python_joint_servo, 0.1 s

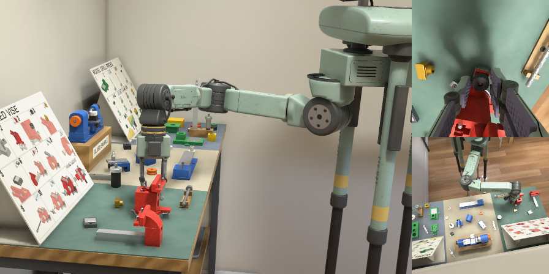R joints 44 89 -82 104 -85 91 150, 720 99 845, 0 14 -99, -100 0 0, 29. Torso joints 617. Base. Camera 836 1540 1355, -17 -96 -24, -99 16 4
arm.servo_j([0.768, 1.560, -1.429, 1.808, -1.477, 1.591, 2.613])
arm.gripper.move(0.029)
torso.move(0.617)
base.move(0.000, 0.000, 0.000)

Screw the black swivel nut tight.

arm.servo_j([0.768, 1.557, -1.426, 1.808, -1.479, 1.595, 2.420])
